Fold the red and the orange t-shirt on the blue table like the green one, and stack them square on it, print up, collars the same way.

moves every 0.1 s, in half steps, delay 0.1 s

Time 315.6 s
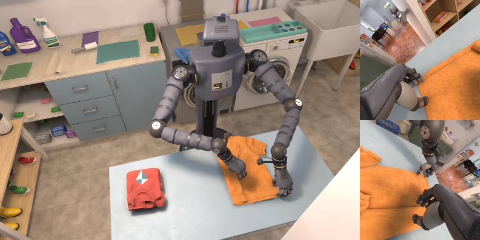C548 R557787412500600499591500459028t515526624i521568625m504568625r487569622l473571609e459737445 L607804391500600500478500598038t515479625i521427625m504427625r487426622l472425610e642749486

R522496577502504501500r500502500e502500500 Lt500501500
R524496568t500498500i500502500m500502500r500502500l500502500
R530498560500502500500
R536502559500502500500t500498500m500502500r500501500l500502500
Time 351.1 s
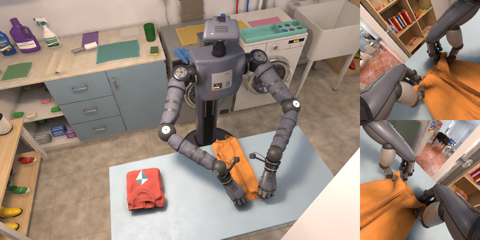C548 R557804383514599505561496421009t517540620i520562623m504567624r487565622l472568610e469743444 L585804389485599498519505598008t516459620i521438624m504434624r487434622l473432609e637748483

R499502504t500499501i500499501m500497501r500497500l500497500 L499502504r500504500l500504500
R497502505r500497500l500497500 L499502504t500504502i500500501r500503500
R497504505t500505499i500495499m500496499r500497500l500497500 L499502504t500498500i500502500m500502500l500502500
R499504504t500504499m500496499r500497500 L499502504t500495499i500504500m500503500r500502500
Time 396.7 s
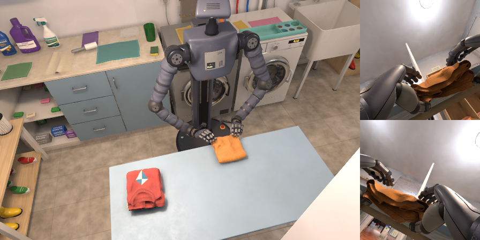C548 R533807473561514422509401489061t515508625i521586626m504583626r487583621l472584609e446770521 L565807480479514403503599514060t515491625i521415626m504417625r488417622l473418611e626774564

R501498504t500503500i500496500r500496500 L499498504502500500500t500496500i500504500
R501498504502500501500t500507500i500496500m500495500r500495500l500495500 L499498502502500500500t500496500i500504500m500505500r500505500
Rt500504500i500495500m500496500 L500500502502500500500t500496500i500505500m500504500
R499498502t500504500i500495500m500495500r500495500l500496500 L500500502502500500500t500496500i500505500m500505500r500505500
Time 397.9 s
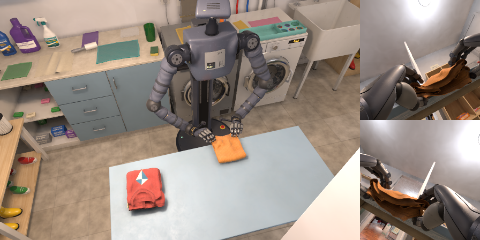C548 R533807474560517422511402487027t515526624i521566625m504568625r488567622l472569609e443769521 L564807481479518404504598517031t515477624i521431626m504431625r488431622l472410609e628774566

R500500502t501516495i500490497m500493498r500496500l500496500 Lt502475492i500514496m500508498
Ri500491498m500495499r500496500l500496500 Lt502481493i499512497m500508498r500504500l500501500
Rt501513495i500489497m500495499r500496500l500496500 L500500502i499511497r500504500l500502501
Rt501516494i499487496m500494499r500496500l501496500 Lt501486494i499513496m500506498r500504500
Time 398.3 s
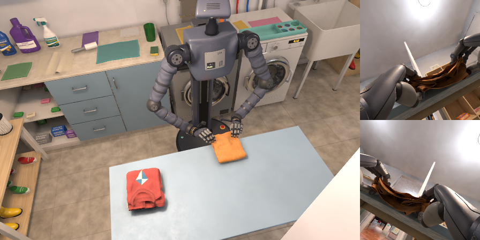C548 R533806474560517422511401487005t517540621i521560624m504561624r488560622l472562609e443769521 L564807481479518404504598517005t517459620i521440624m504439624r488438622l473411609e628774566

Rt501517493i499486495m500493498r500497500 Lt502484493i500514495m500507498r500504500
R499500502t501518492i499484495m500492498r500497500l500497500 L500500502r500504500l500499500
Rt502519491i499483494r500497500l500497500 Lt502483493i499515495m500507498
Rt502520491i499482494m501492497r500497500l500497500 Li499515495
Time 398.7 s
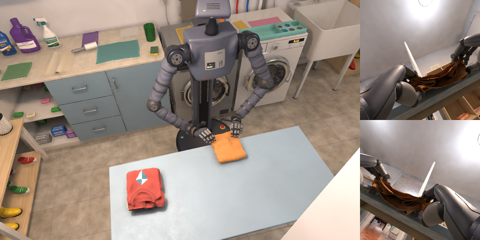C548 R533806474561517422511401487003t517541621i521560625m504559624r488556622l473558609e443769522 L564806481479518404504598517004t517459621i521441624m504440624r488442622l472413610e628774566

Rt502521491m501492497r500497500l500497500 Lt502482492i499516494m500508497r500502499
Ri500482493m501492497 Lr500503499
Rt502522490i500481493m500491497r500498500l500498500 Li499517494
Ri500480493 Lm501508497
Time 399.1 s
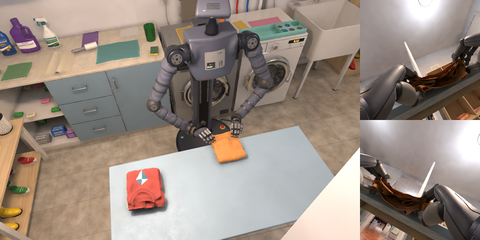C548 R533806474561517422511401487003t517540622i520560626m504558625r488552622l472554609e443769522 L564806482479518404504598517003t516459621i520441625m504441624r488445621l472412610e628774566

Rt502523489m501490496 Lt502481491
Rm501490496r500499500l500499500 Lt502480491m501508497
Rt502524489i499480492r500498500l500498500 Li500517493r500501500
Lm500509497r500502500
Rt502525489i499479492m501490496
Lt502479490i499518493
Rt501526488m501489495r500499500l500499500 Lm501509496
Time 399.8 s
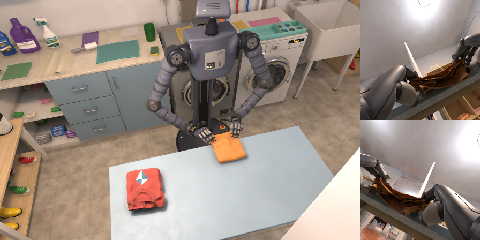C548 R533806475561517422511401487003t518540623i523558626m504557626r487550622l472552609e443769522 L564806482479517404504598517003t516460622i521441625m504442625r488447622l472412610e628774566

hold
Ri496479491r500498500l500499500
Rt501527487r500499500
R502498500502500501500 L500498500t502478490r500502500
R501488498509500502500 L500488498507500502500
R500480498513500503500m500489495 L500478498513500503500
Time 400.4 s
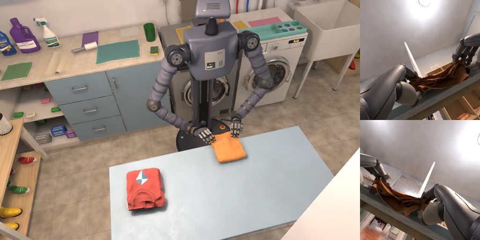C548 R533806474560518422511402486003t518540623i522558627m505557626r487548622l472550609e443769522 L564806482479517404504598517003t517460622i521442625m505442625r488447622l472412610e628773566

R500474498513500503500 L501472498515500502500i499518493m500509496
R501470496515500502500 L501470498515500502500
R500470494516500504500i498478491 L501470496516500504500m500509496
R501468496517500504500 L500470494516500504500
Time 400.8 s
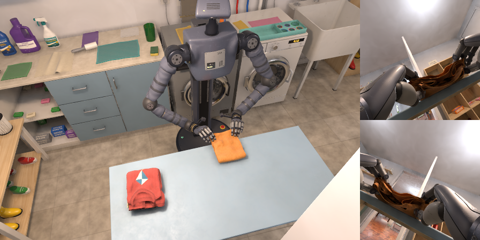C548 R533801474560528425513404475002t518540623i522558627m504556626r487548622l472550609e436764521 L564801481479529407502596529003t517460622i522442626m504443625r488449622l472412610e634770570

R502468493517500504500 L502468491517500504500
R502468491519500503500t502527487l500499500 L504466491520500505500i498518493m501509496
R503466487519500503500 L503466489520500505500
R502464485522500505500 L503466487520500505500
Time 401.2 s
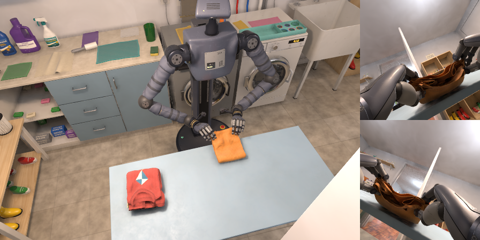C548 R533795472559539429516408463002t517539623i520558627m504555626r487548622l472550609e431760521 L565795480478539411498592540003t517460622i522442626m504443625r488449622l472412610e638768571

R504464483522500505500 L504464484522500505500t502477490r500501500
R503464481524500504500 L503464481524500504500t502477489
R505464480524500506500 L505464478524500504500m500509496
R505466478524500506500r500499500 L505464478524500506500t502476489m500510496
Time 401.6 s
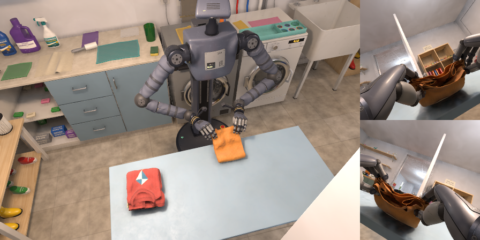C548 R534787469557554438520418446002t517539623i520558627m504555626r487548622l472549609e426754518 L565787476476554419495582557003t517460622i522443626m505443625r488449622l472412610e642765572

R505466478524500504500e492474475 L505466478522500507500
R504468476524500504500e495474470 L505468478522500505500
R506470474524500506500m501490495e496476470 L508470475524500504500i498518492
R505472472524500506500e500476467 L508472473524500506500r500501500
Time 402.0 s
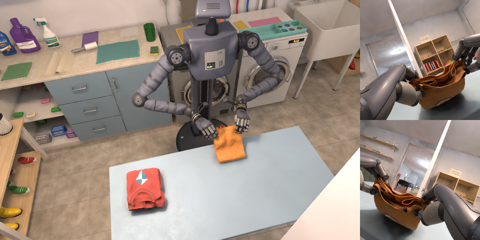C548 R535781465555565447522428435002t517539623i520558626m504555625r487547622l472549609e425750514 L566781472474564428492573568002t517461623i522443626m504443626r488449622l472412610e644762568

R507474469524500506500e503472462 L507474469524500506500
R506476467524500506500e506470459 L508476467526500506500
R508476465526500506500 L508476465526500506500t502475488
R507476463526502506500 L509476463526500506500
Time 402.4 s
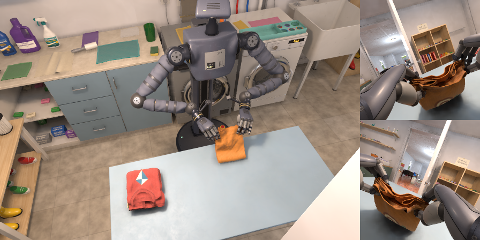C548 R537775458552577462526444422002t517539623i520557626m505555625r487547622l472549609e426743504 L568775465470577443489557582003t517461623i524444626m504443626r488450622l472412610e648755555

R507476463524502504500 L509476463524500506500
R508476465524500504500 L510474465524500504500
R506476467524500506500 L509474469524500504500
R505474470522500505500 L507474471522500505500
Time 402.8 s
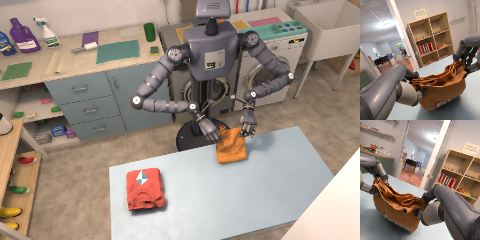C548 R538771451549583474527458414002t517539623i520557626m505555625r487547622l472549609e428738498 L570771458467584456487542590003t517461623i524444625m504443626r488450622l472412610e650750547

R504474474519500503500 L506474476520500505500
R505472480517500504500 L505472478517500504500e503462462
R504470484517500504500 L502470483516500504500
R503470487516500504500 L503468487515500502500
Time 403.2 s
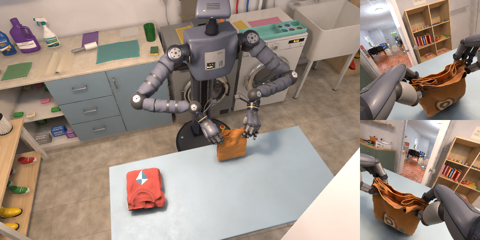C548 R539765446546588487528472408002t517539623i520557626m505555625r487547622l472549609e430731491 L571765453464588469486528595003t517461623i524444625m504443626r488450622l472412610e650742538

R503468487516500504500 L505468488515500502500
R503468487516500504500e511466477 L505468486515500502500
R503466487513500503500 L503468487515500502500i496517493
R501466487513500503500 L501466489513500503500
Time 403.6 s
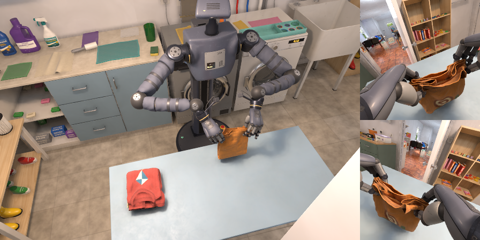C548 R540759444543590498529483406002t517538623i520557626m505555625r487547622l472549609e433725486 L572759451462590479485517597003t517461623i524444625m504443626r488450622l472412610e651736533

R501464489513500503500 L503464489513500503500
R501464489513500503500 L503464489513500503500m500510495
R504462491513500503500 L503462489511500503500i498518492
R502462491511500503500 L502462491511500503500
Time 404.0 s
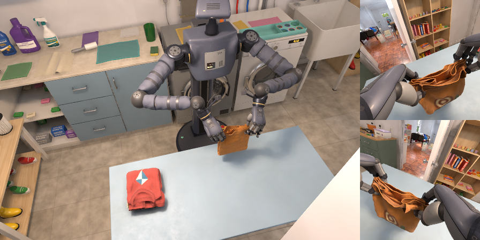C548 R540751441541591506529493405002t517538624i520557626m505555625r487547622l472549609e435719483 L572751449460591488485507599002t516461623i522444626m504444626r488450622l472412610e650731527

R502462491509500504500 L502462493511500501500
R500462494509500502500 L502460493509500502500
R500460494509500502500 L501458496509500502500e496470483
R500458494509500502500 L501460496509500502500e496468483
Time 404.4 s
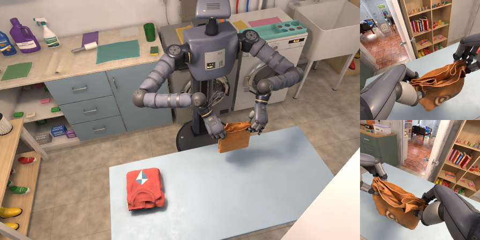C548 R541743440540591513530501404002t517538624i520557626m505555625r487547622l472549609e438715480 L572743447459591495485499599002t516461623i523444626m504444626r488450622l472412610e648726523

R501458498509500502500 L501460498507500502500
R500464500 L501464498506500500500
R500478500502500501500 L500478500
hold
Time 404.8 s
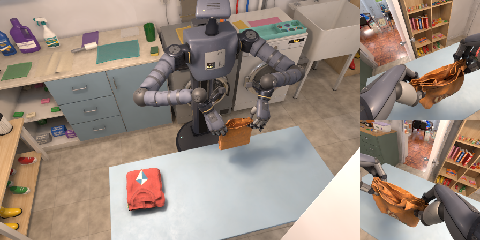C548 R541734439538590518529507405002t517538624i520556626m505554625r487547622l472549609e440711478 L573734446458591500485493599002t516461623i523444626m504444626r488450622l472412610e647719520

hold
hold
hold
hold
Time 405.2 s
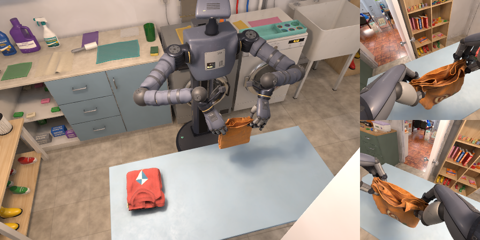C548 R541734439538591519529507405002t517538624i520556626m505554625r487547622l472549609e440711477 L573734446458591500485493599002t516461623i523444626m504444626r488450622l472412610e647719520

hold
hold
hold
hold
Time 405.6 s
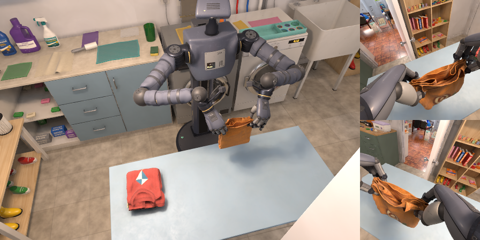C548 R541734439538591519529507405002t517538624i520556626m505554625r487547622l472549609e440711477 L573734447458591500485493599002t516461623i523444626m504444626r488450622l472412610e647719520

hold
hold
hold
hold
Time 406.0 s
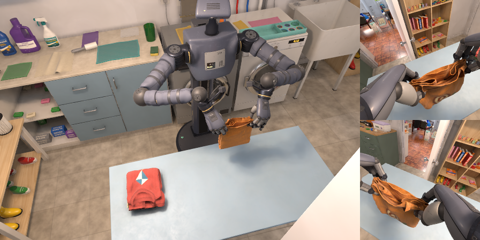C548 R541734439538591519529507405002t517538624i520556626m505554625r487547622l472549609e440711477 L573734447458591500485493599002t516461623i523444626m504444626r488450622l472412610e647719520

hold
hold
hold
hold
hold
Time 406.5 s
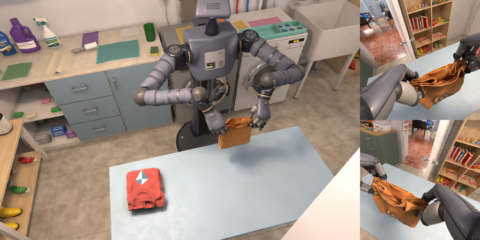C548 R541734439538591519529507405002t517538624i520556626m505554625r487547622l472549609e440711477 L573734446458591500485493599002t516461623i523444626m504444626r488450622l472412610e647719520

hold
hold
hold
hold
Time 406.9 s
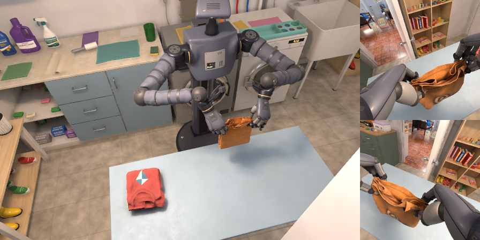C548 R541734439538591519529507405002t517538624i520556626m505554625r487547622l472549609e440711477 L573734446458591500485493599002t516461623i523444626m504444626r488450622l472412610e647719520

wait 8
B500500497
B501500490
B501500481
B501500473
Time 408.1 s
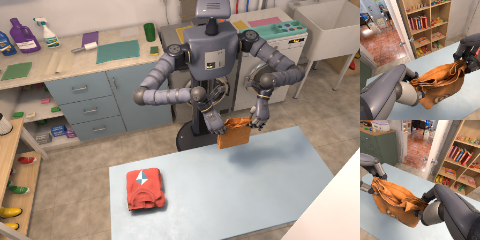C548 R537734439538591518527507404002t516538624i520556626m505554625r487547622l472549609e437711480 L569734445458591501488493599002t516461623i523444626m504444626r488450622l472412610e646719516

R496500499 L496498499 B501500466
B502500459
B503500453
R498500500 B503500447
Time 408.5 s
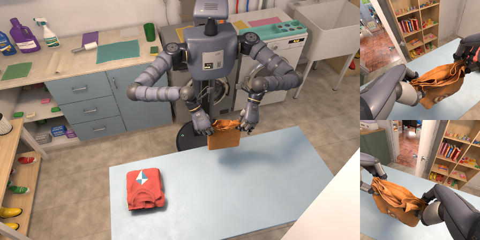C548 R520734438540591513515507401002t516538624i520556626m505555625r487547622l472549609e426711491 L553734441458591506500493600002t516461623i523444626m504444626r488450622l472412610e637719502

B503500441
L498500500 B503500435
B504500430
B504500426
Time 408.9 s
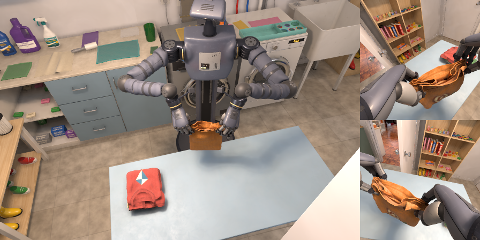C548 R497734441542591506499507400002t516538624i520556626m505555625r487547622l472549609e415711505 L530734438460591513516493598002t516461623i523444626m503444626r488450622l472412610e626719487

R498500500 L498500500t502474488 B504500423
B504500420
B504500418
B504500416
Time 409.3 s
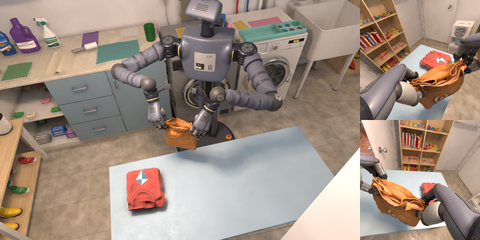C548 R466734451542591496476507403002t516538623i520556626m505555625r487547622l472549609e402711532 L497734440464591522538493592002t517461623i523444626m503444625r488450622l472412610e602719467

B504500415
B504500415
B504500417
B505500418
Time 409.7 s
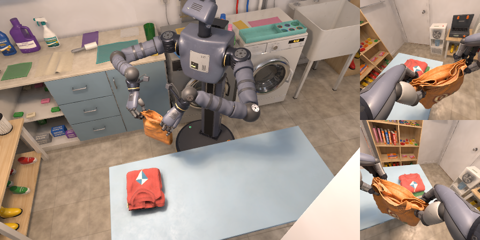C548 R436734470540591486452507412002t515539623i520556626m505555625r487547622l472549609e394711565 L464734452471591531560493579002t517461623i523444626m503444625r488450622l472412610e572719451

B505500420
B504500423
B503500428
R502498501 B503500432
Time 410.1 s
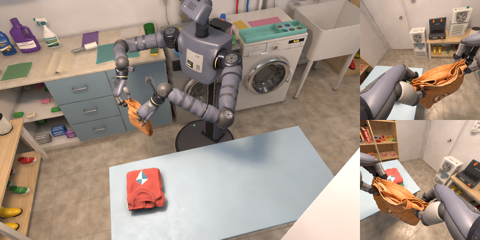C548 R413734493536590477433508426002t515539623i520556626m505555626r487547622l472549609e395711596 L436734469479591537577493563002t517461623i523444626m503444625r488450622l472412610e540719443

B504500437
B504500443
L501500498 B503500449
R501500498 B502500455
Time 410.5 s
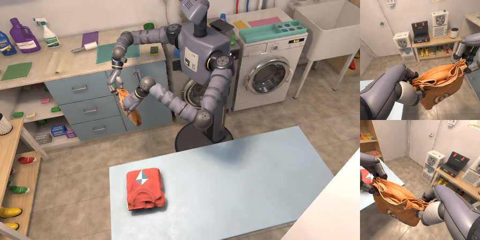C548 R400734515531590471421507440002t515539623i520557626m505555626r487547622l472549609e401711620 L417734488486591540587493548002t517461623i523444626m503444625r488450622l472412610e514719442

B502500462
L504498499 B502500470
B501500478
B501500485
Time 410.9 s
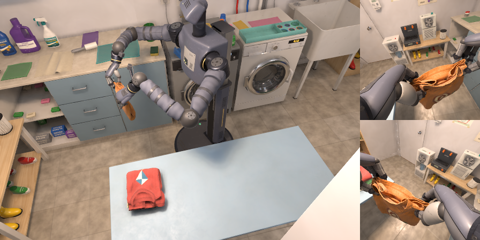C548 R394734529527590467415507448002t514539623i520557626m505556626r487547622l472549609e406711635 L409734500490591541592493538002t517461623i523444626m503444625r488450622l472412610e499719445

R501498496 L501500498 B501500493
R501498498 B504500498
B511500501
B521500501
